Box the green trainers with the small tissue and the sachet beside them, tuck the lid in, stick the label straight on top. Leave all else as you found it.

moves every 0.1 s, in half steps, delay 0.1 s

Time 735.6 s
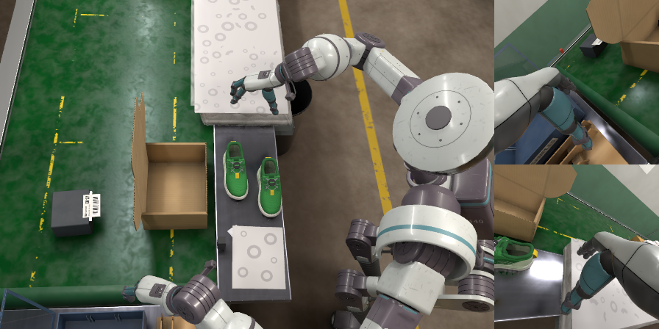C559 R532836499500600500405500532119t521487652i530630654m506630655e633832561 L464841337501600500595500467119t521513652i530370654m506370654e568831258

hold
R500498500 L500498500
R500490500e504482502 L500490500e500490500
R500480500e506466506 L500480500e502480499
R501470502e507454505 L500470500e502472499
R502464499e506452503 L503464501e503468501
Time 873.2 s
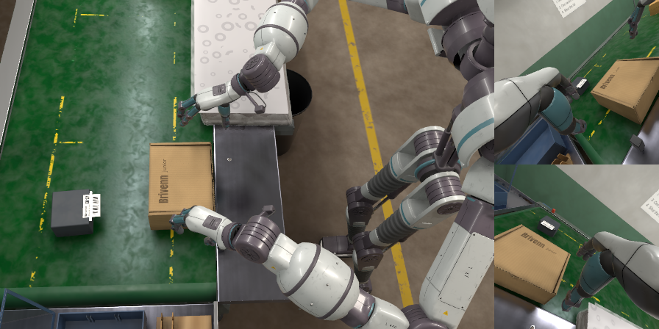C559 R492819468482598499402482494112t521492653i530624655m506624655e579763574 L488815376477597512586526457056t521480654i530404655m506403655e620794304

hold
hold
hold
hold
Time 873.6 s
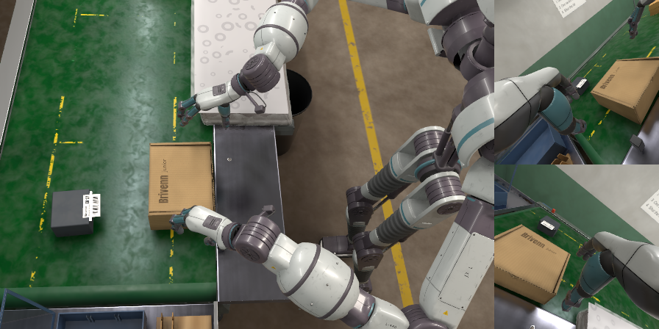C559 R492819468482598499402482494112t521492653i530624655m506624655e579763574 L488815376477597512586526457056t521480654i530404655m506403655e620794304

hold
hold
hold
hold
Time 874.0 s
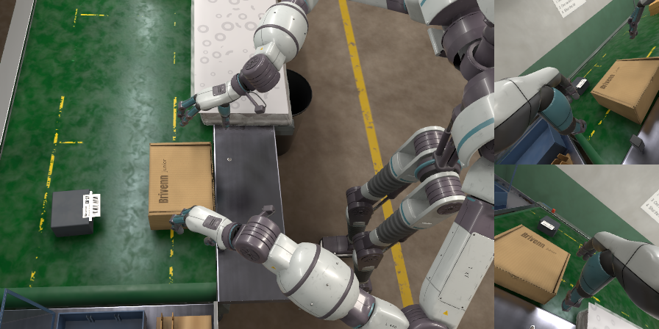C559 R492819468482598499402482494112t521492653i530624655m506624655e579763574 L488815376477597512586526457056t521480654i530404655m506403655e620794304

hold
hold
hold
hold
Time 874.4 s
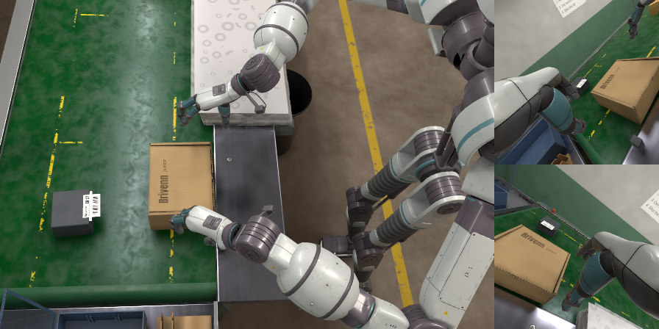C559 R492819468482598499402482494112t521492653i530624655m506624655e579763574 L488815376477597512586526457056t521480654i530404655m506403655e620794304

hold
hold
hold
hold
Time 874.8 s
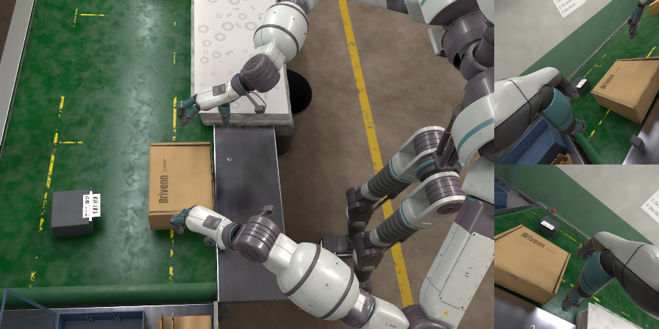C559 R492819468482598499402482494112t521492653i530624655m506624655e579763574 L488815376477597512586526457056t521480654i530404655m506403655e620794304

hold
hold
hold
hold
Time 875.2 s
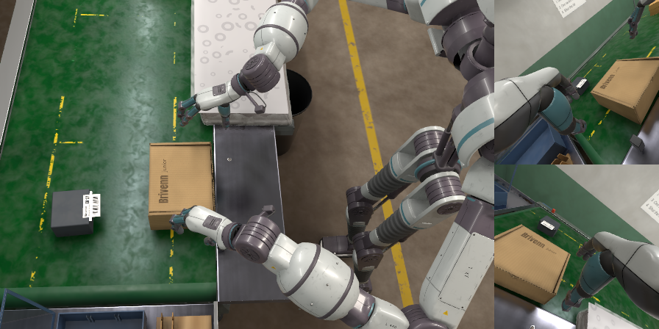C559 R492819468482598499402482494112t521492653i530624655m506624655e579763574 L488815376477597512586526457056t521480654i530404655m506403655e620794304

hold
hold
hold
hold
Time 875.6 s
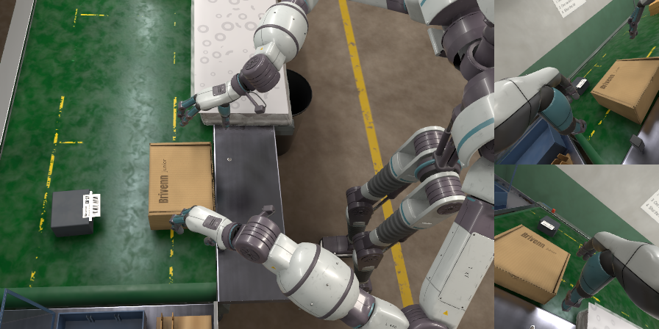C559 R492819468482598499402482494112t521492653i530624655m506624655e579763574 L488815376477597512586526457056t521480654i530404655m506403655e620794304

hold
hold
hold
hold
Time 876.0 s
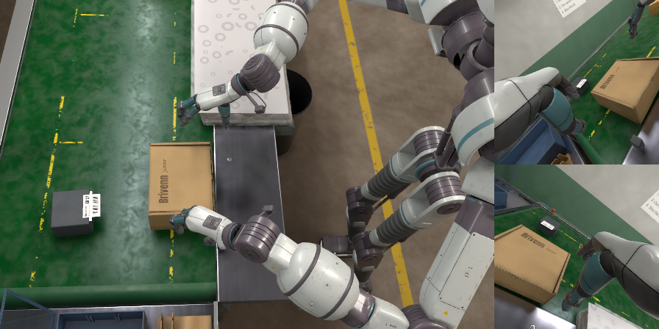C559 R492819468482598499402482494112t521492653i530624655m506624655e579763574 L488815376477597512586526457056t521480654i530404655m506403655e620794304

hold
hold
hold
hold
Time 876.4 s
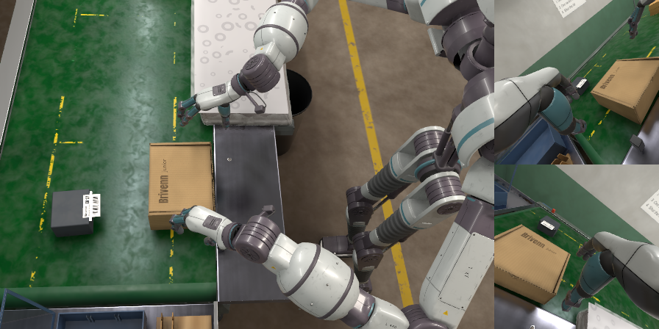C559 R492819468482598499402482494112t521492653i530624655m506624655e579763574 L488815376477597512586526457056t521480654i530404655m506403655e620794304

hold
hold
R500496500 L500496500
R500494500e495502503 L500494500e496506498
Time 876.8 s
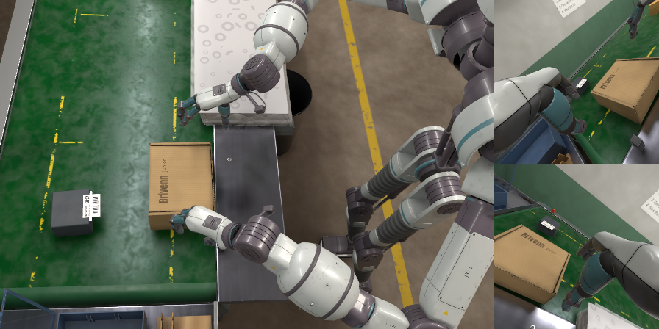C559 R492819468482598499402482494112t521492653i530624655m506624655e579763574 L488815376477597512586526457056t521480654i530404655m506403655e620794304

R498494501e488512507 L500494500e492514493
Re484526509 Le488524491
Re480532509 L497496499e484528488
R499494498e480532509 L497492499e481528488
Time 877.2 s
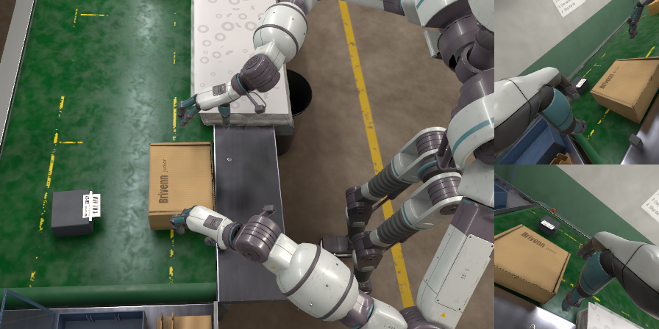C559 R493820468483599499402483494112t521492653i530624655m506624655e578766575 L489815376478597512587525457056t521480654i530404655m506403655e619796303

R502500499e482534508 L500500500e484528488
R500500500e487528505 Le486524492
R498500501e490518503 L500500500e490516494
Re496508500
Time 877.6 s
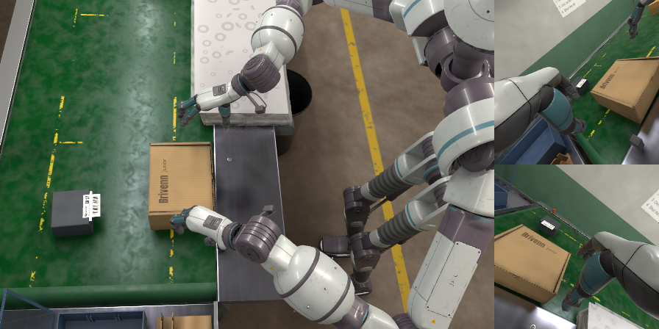C559 R493820468482598499402482494112t521492653i530624655m506624655e574772577 L488815376477597512586526457056t521480654i530404655m506403655e616802300

R502502499 L500502500
hold
hold
hold
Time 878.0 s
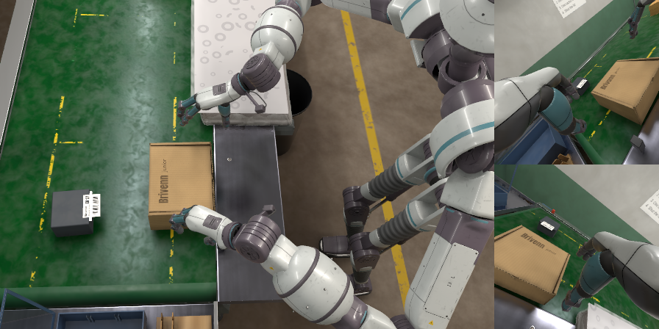C559 R492819468482598499402482494112t521492653i530624655m506624655e574773577 L488814375477597512586526457056t521480654i530404655m506403655e615803300

hold
hold
Lt500502500i499496501m500503499
Lt500511501i497486502m500520488
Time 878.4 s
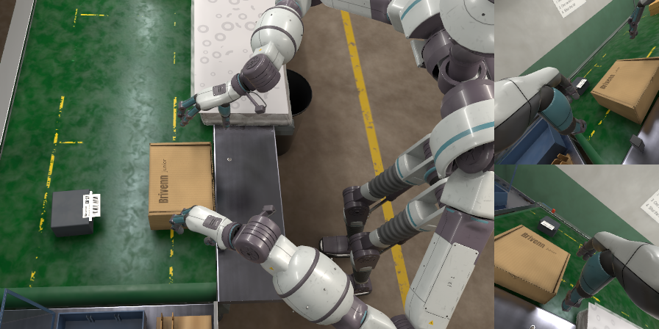C559 R492819468482598499402482494112t521492653i530624655m506624655e574773577 L488814376477597512586526457056t521480654i530404655m506403655e615803300

Lt500522501i494479501m501535469
Lt501524500i493474498m502536448
Lt501523497i495483497m504521456
Li497489497m502505476
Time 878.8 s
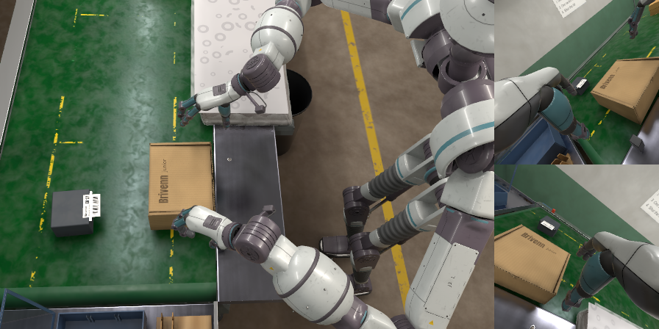C559 R493819468482598499402482494112t521492653i530624655m506624655e574773577 L488814375477597512586526457070t521500655i524381656m507439622e615803300

Lt500507498m500503491
Lm500501494
hold
hold
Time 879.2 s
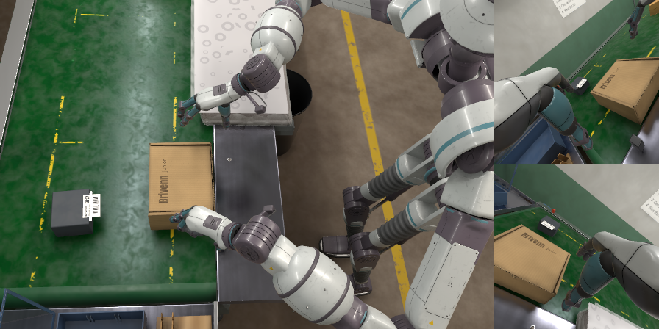C559 R493819468482598499402482494112t521492653i530624655m506624655e574773577 L488814376477597512586526457084t522513652i521372653m509446596e615803300

Ri499500500m500496500
Rt501498499i497502499m500476494
Rt501496499i494504499m501445475
Rt500495498i493505498m502438448
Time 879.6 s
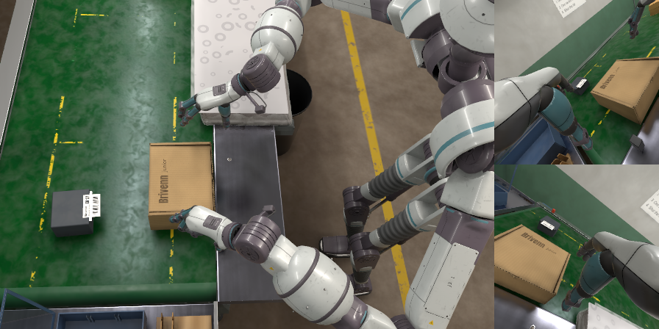C559 R493819468482598499402482494108t521491653i529625655m506616654e574773577 L488815376477597512586526457085t522513652i521371653m509446593e615803300

Rt500496499m502460450
Rm502485469
Rm501497490
Rm500499494
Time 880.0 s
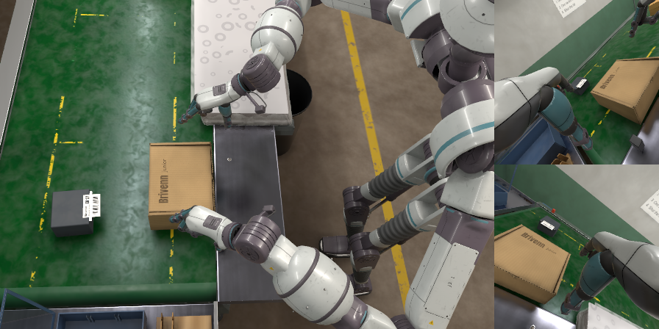C559 R493819468482598499402482494086t521486652i522630653m508556599e574773577 L488815376477597512586526457085t522513652i521371653m509446593e615803300

hold
hold
R496500505502492499500t500502501i500498501 L485502506t500498501i500502501
R492498510502484496500i500494502 L467504515501502502500t500494502
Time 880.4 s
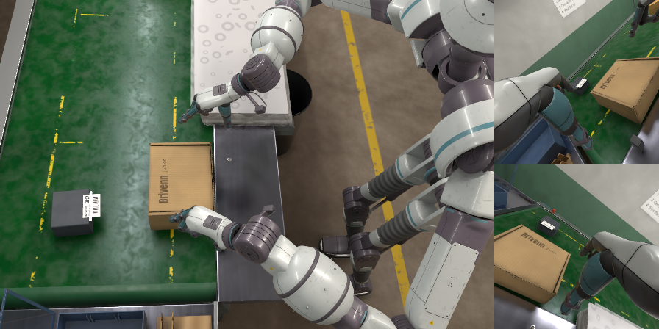C559 R493819468482598499402482494086t521486652i522630653m508555594e574773577 L488815376477597512586526457085t522513652i521371653m509446593e615803300

R488496516502474496500t500505501i500495501 L444508528502502503500t500493501i500505501
R486496520502466496500t500506501i500496501 L430510534502502503500i500505501
R484496523503462494500t500506501i500496500 L420510537500502504500t500496500i500507501
R484494523503462494500t500506500i499498499 L420508537501504506500t500495500i500507500
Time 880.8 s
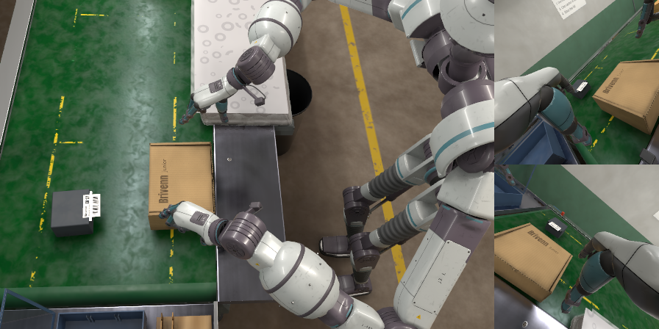C559 R491819470485599499404485477077t521490653i522621655m508555593e576769581 L478816380476596513585528456075t522506653i521377654m509446593e607806307

R483492522503462494500t500508500i499500498 L422510536503504505500t500492500i500509500
R485494522503462494500t500507499i500502498 L423510535503502505500t500490500i500504500
R483492522503462494500t500506499i500498498e503460517 L422510536503502505500t500490500i500505500
R484492523501462495500t500502500i500494499 L421510539502504508500t500490500i500506500
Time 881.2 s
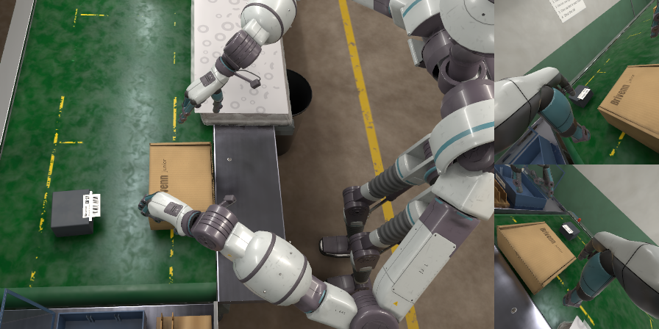C559 R487818475490599499413491451065t522500654i521617655m508555593e578762586 L461818388473595515583531454062t522498653i522386655m509446593e593807317

R482492524503462494500t500504500i500495500 L420512537502504508500t500490500i500509500
R484494523503462494500t500506500i500495500 L420518537503502505500t500496500i500510500
R483494519503462494500t500510500i500494500 L419526536503502505500t500497500i500505500
R483494519503464494500t500505500i500493500 L417532537501502506500t500497500i500505500
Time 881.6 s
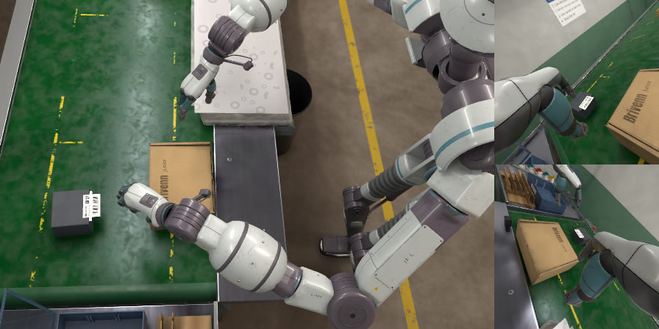C559 R484817480494600500429496429057t522505653i521611655m508555593e577755587 L445820396471594518581534453046t522487653i522395655m509446593e581807328

R482494520503464494500t500504500i500495500 L417542539501502506500i500505500
R483494522503462494500t500504500i500494500 L417548539501502506500t500497500
R484494523503462494500t500508500i500495500 L417556539503502505500
R484494521505464493500t500510500i500494500e476494482 L418558538503502505500t500489499i501511499m500500497
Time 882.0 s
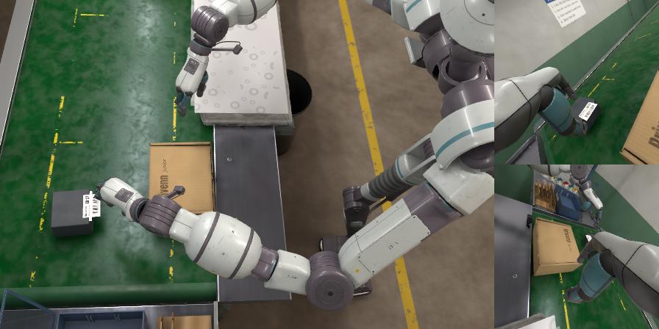C559 R481815484498600501454500411045t522513653i521602655m508555593e573754584 L425830405468593520579538451040t522484653i522402655m509446593e566803346

R488496516504470495500t500509500i500495500e476492482 L436546528t500498500i499500500m500499500
R492496510502478496500t500503500i500495500 L457530518500500504500i499498500m500500501
R498498504t500502500i500495500 L479512508i499494500
R500496500502498499500t500502500m500500499 Li500498500
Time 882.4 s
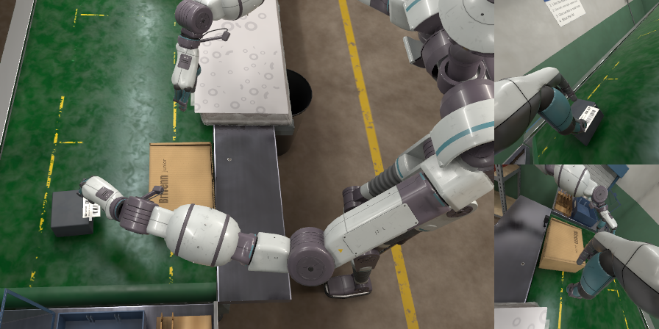C559 R478815487501600503471503404033t522522653i522597655m508555593e570753582 L414838411467592522578540451035t522480653i521404655m509446592e560800355

Rt500512498i501488498m500500497
R500500500t500501500i500499500m501500500
Rm500500501 L500502500
hold
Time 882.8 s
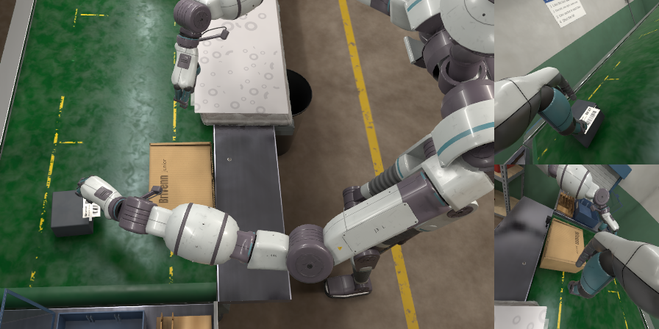C559 R479814487501600503472504404022t522529652i522588654m508554591e569753581 L413838411466591522577540451037t522482653i521402655m509446593e559800356

L500502500
R500500500 L500502500
Rt500499500
hold
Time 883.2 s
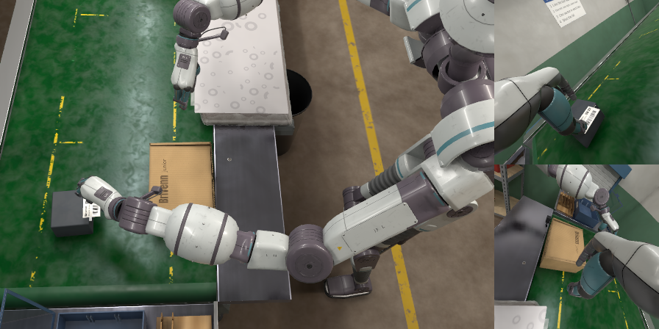C559 R478814488501600504472504404030t521524653i522593655m508555593e569753581 L413838411466591522577540451037t522482653i521402655m509446593e559800356

hold
hold
hold
hold
